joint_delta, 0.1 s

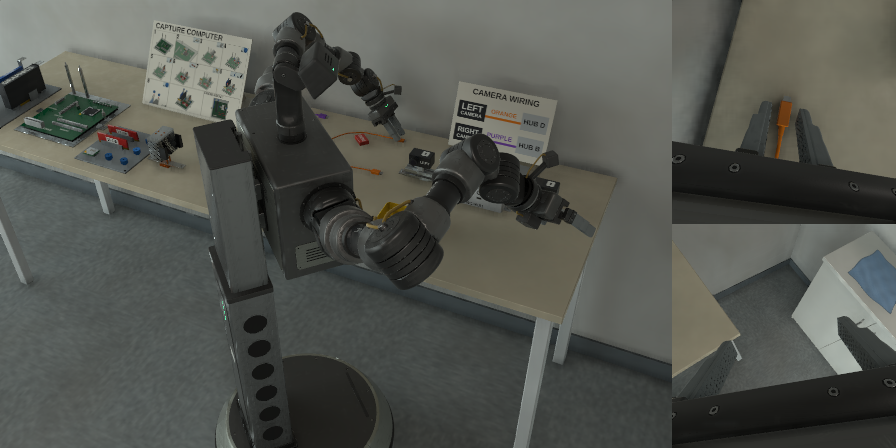R joints 9 120 22 126 -65 5 -61, 465 -475 411, 72 -9 -69, 23 -91 35, 110. L joints -65 116 20 84 -7 28 -103, 547 520 22, 40 -43 -81, -73 -68 0, 28. Torso joints 675. Base. Camera -317 -1419 1366, 24 74 -63, 94 -34 -4

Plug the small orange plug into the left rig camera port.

R501500500500500501500500 L499510481500526496514500 B500500500
